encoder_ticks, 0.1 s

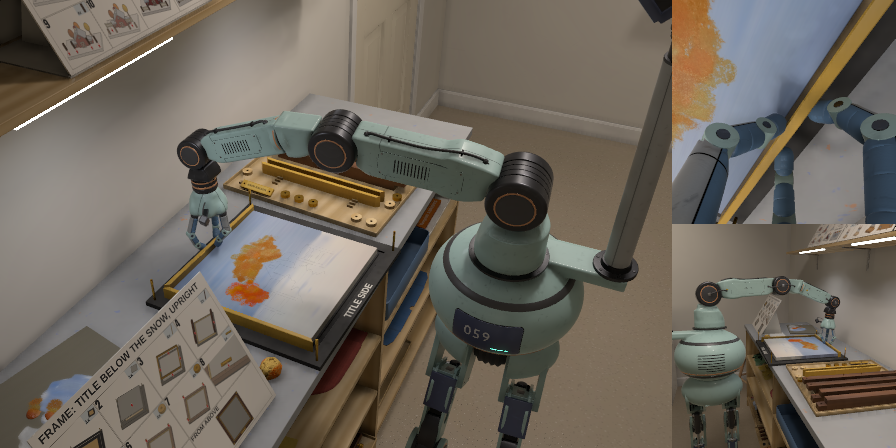R joints 85 77 34 8 73 4, 44 -686 46, 2 9 -100, -4 -100 -9, 29, tips 0 -6 146, 27 15 146, -27 16 146. Torso joints 299. Base. Camera 1201 148 1110, -74 -33 -59, -41 91 1
3016,2929,2431,2140,2883,2097,29,0,-6,146,27,15,146,-27,16,146,299,0,0,2048

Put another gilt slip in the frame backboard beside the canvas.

3014,2922,2445,2139,2870,2097,14,0,0,143,26,9,145,-25,10,144,299,0,0,2048
